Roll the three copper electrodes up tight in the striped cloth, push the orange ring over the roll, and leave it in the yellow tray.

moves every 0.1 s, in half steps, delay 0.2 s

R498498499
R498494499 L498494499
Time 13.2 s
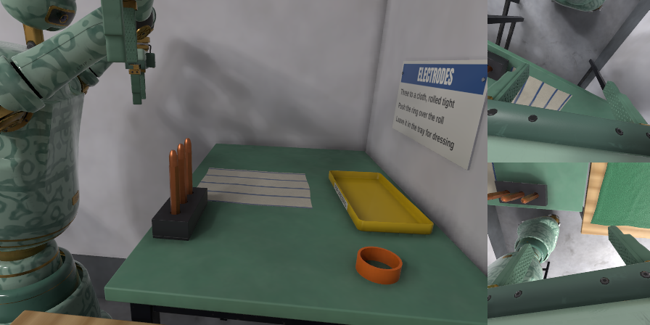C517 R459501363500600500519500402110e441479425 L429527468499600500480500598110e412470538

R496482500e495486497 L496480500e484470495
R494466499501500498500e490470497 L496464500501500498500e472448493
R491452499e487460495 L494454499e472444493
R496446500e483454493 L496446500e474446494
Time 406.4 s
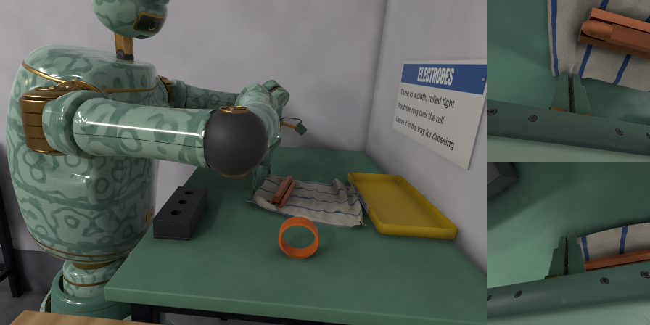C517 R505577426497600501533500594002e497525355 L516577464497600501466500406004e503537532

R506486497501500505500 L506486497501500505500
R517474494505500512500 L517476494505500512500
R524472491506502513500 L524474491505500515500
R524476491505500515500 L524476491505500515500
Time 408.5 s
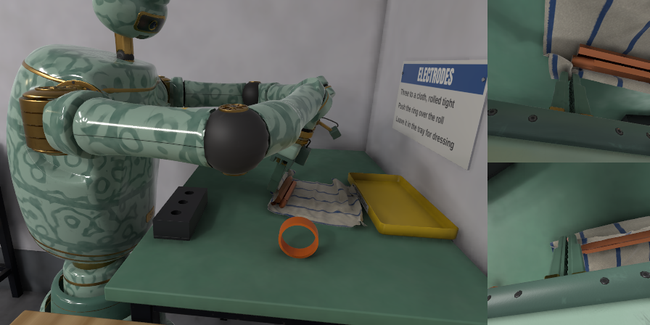C517 R518570422471595511534500594004e497525355 L530570460471595510466500406004e509526515

R499498497 L502498501
R499498497 L502498501500500500512
R502500497 L503500499
R506500497 L505500499
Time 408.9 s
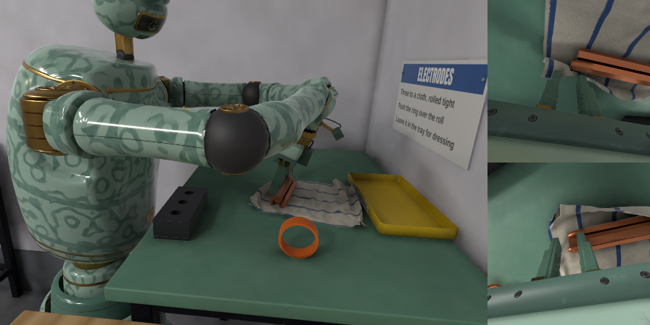C517 R519570421471595511534500594024e497525355 L531570460471595511466500406025e509526514

R512500495499500497500 L511500497498500496500
R517502494497500494500 L517502494497500494500
R521504491495500488500 L523504492497500489500
R526502487494500483500 L528502491494500483500
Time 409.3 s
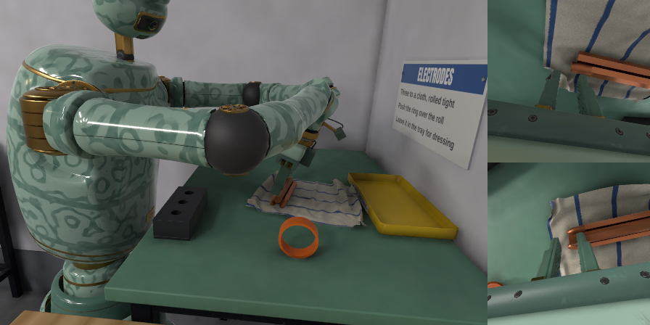C517 R521571420472596510534500594024e497525355 L533571459472596510466500406025e509527513

R532490484491500472500 L536490491489500471500
R538476483487500462500 L538478490487500462500
R523480488490500473500 L525480493490500473500
hold
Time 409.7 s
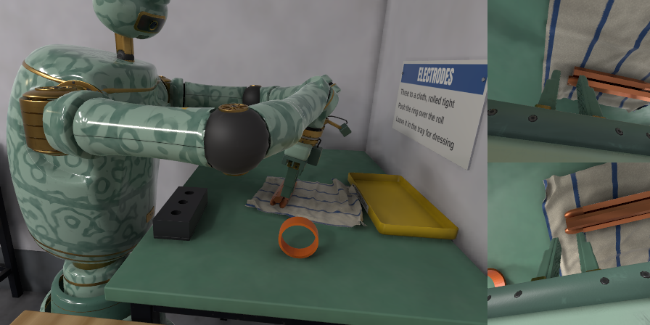C517 R528570417489599504534500594024e496523354 L540570457489599504466500406025e509530515

R500500500
L498498499
R497498501500506500509 L497496501500496500507
R491496499502534501500 L496494502500470500500
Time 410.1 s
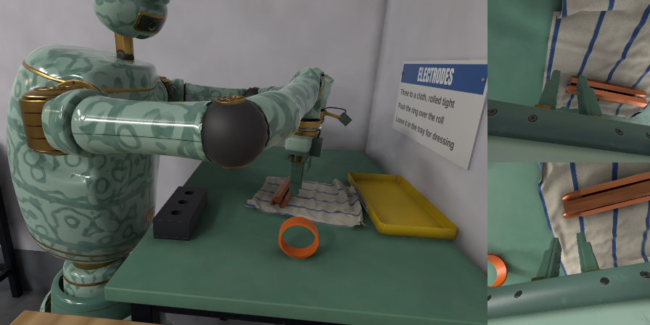C517 R530568416497600501534500594024e496522353 L543568456496600501466500406025e508531516

R484492500503562502508 L494492506499444502508
R481490501503574502500 L493490508498434503500
R483490502502578504507 L493490508498432503507
R485490503502578504500 L492494507498430503500
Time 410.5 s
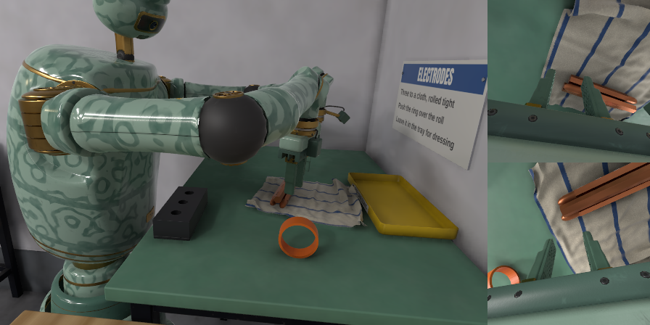C517 R528567416497600504562499578041e495518351 L542567457495600499495499400039e508527519

R487492506503576502506 L491494504498432503505
R486496515503576502500 L487494499499432502500
R485500521503576502504 L483496497499432502505
R489502526503574502500 L479498492498432503500
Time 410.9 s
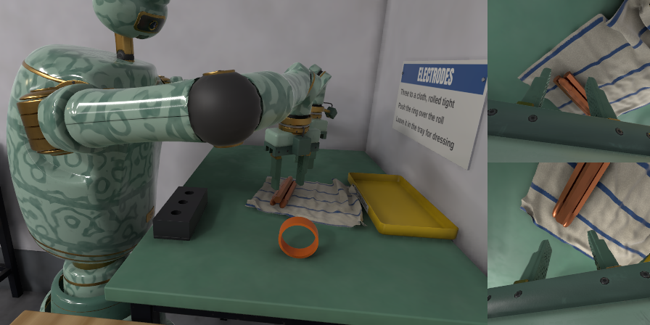C517 R525566417499600508596498529054e493512349 L540566458494600495547499412051e507522523

R494506531503568502500 L478502487498434503500
R499514534503550502500 L476506481499444502500
R501518538502532501500 L476508477497456501504
R502512524 L478512471497468501500
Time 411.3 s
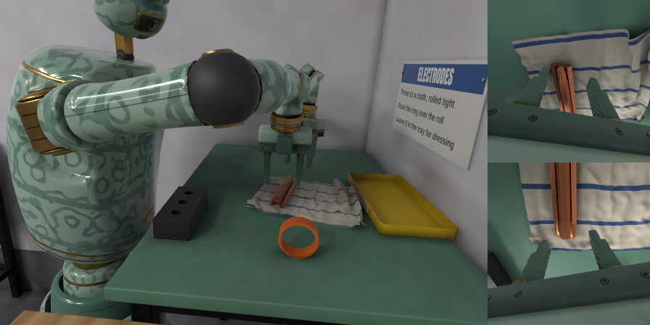C517 R523567424503599509597499476058e494507353 L535566456495600492584499446056e506518525

R500502507500504500503 L480514470499478502500
L489508480
hold
L498500499
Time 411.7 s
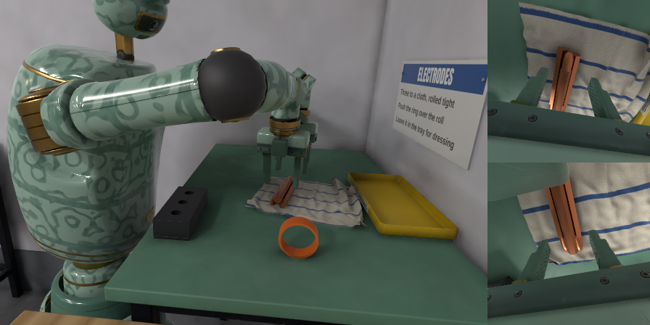C517 R524569428504599509594500466061e495507356 L531569450497599490594500466060e507518522

hold
L498498499
hold
hold
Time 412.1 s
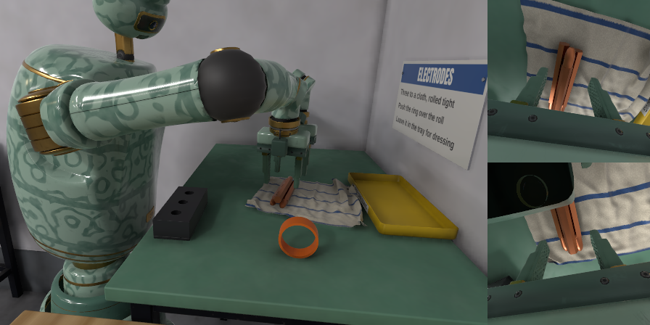C517 R524569428504599510594500466061e495508356 L531569449497599490594500466060e507518522

hold
R497516501500500500497 L497516501
R497534501500500500496 L497534501500498500496
R497538501 L499538502
R497534501500500500495 L497534501500500500496
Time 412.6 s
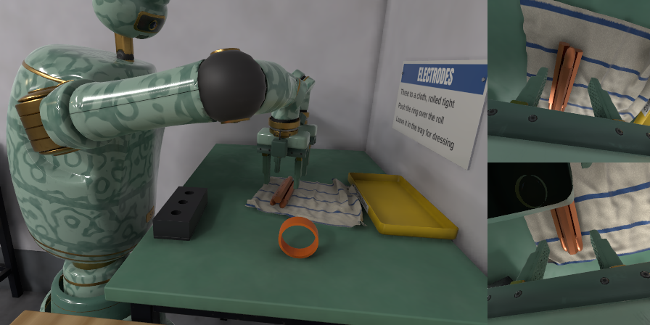C517 R524572428503599510594500466057e495510356 L531572449496599490594500466060e507520522

R498524499 L497526501
R500518500500500500493 L498518499500500500493
R500510500 L500510500
R500504500500500500493 L500504500500500500493
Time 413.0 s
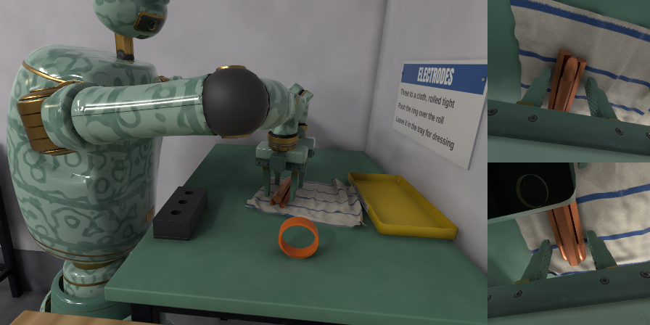C517 R523579428503599509594500466045e496514356 L531579450496599490594500467045e507524522

L499500502
R499500502500500500486 L499500502500500500486
hold
R496500500500498500488 L498500499500500500488
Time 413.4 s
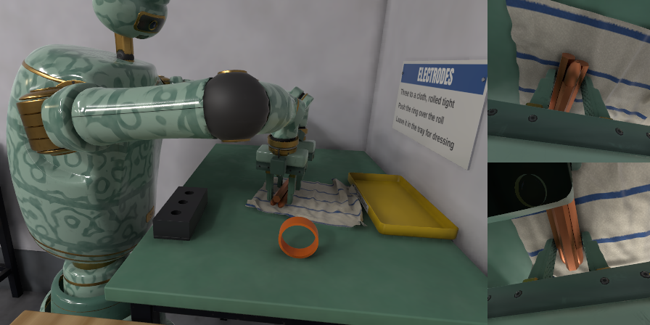C517 R524580428503599509594500466034e496514356 L531580450496599490594500466034e507525523

L500500500
R496498502
hold
hold
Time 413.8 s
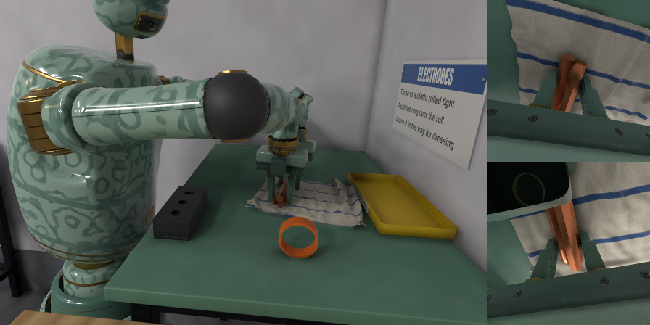C517 R524580428504599509594499466034e496514356 L531580450495599490594501466033e507525522

R496498502
hold
hold
hold
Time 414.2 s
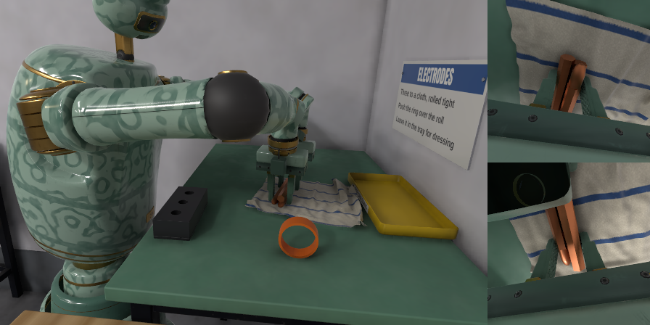C517 R524580428504599509594499466034e496514356 L531580450495599490594501466033e507525522

hold
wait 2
R496498502502500501500
hold
L500498500
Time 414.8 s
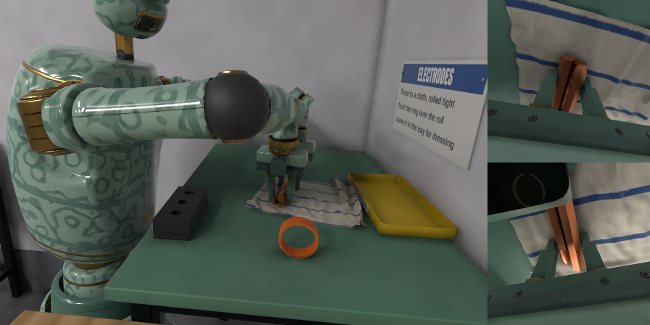C517 R524580428504599509594499466034e496514356 L531580450496599490594501466033e507525522

hold
hold
hold
hold
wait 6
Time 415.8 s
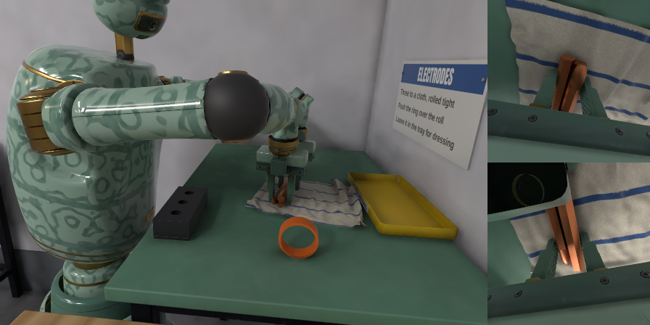C517 R524580428504599509594500466034e496514356 L531580450496599490594501466033e507525522

hold
hold
hold
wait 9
R495492501 L500492500
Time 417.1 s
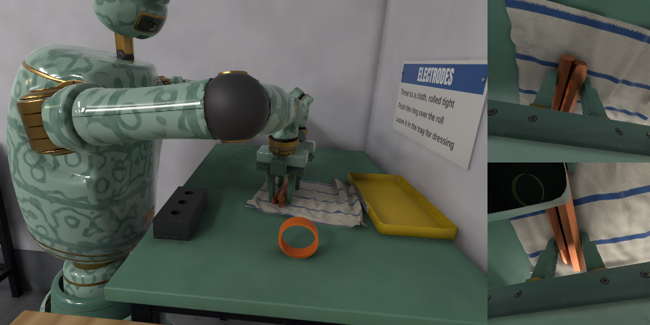C517 R524580428504599510594500466034e496514356 L531580450496599490594501466033e507525522

R495486501500500500500 L500486500499498497500
R495480501499498495500 L498480499498498492500
R492480502496498491500 L495478501495498488500
R485484505496500491500 L489484503495498488500
R479492509498500492500 L484490507496500491500
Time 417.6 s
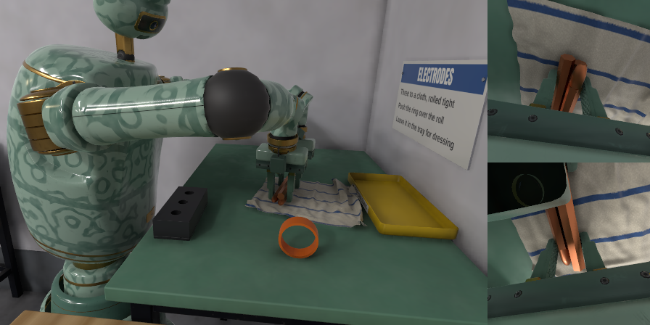C517 R524578428507599508594496466033e496512356 L530578450499599489594497466033e507523524

R477494508498500492500 L483492506496498491500
R477494508498498492500 L483492506496498491500
R477494508 L483494506
R479496509 L483496506
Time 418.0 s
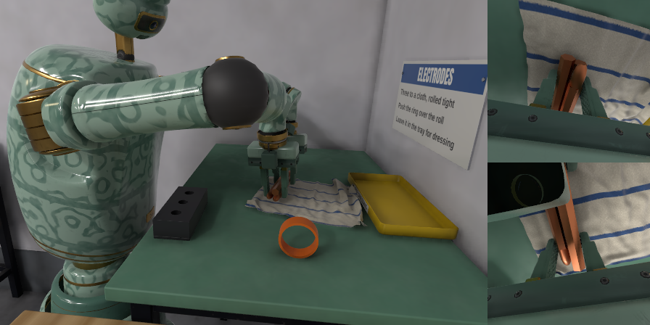C517 R520577429514599506593489466033e496509357 L527577451506599487593490466033e505523529

R480498507500498500500 L483498506
R480498507 L485498505
R485496505 L491496504
hold
